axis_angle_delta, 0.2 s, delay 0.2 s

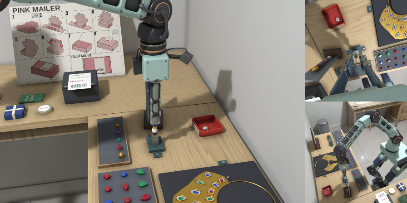R 596 58 112, -1 0 -100, -11 -99 1, 22. Base. Camera 404 -637 594, 22 82 -52, 96 -27 -2

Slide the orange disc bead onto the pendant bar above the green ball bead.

position: -0.3 0.5 5.1
base: 0.0 0.0 0.0
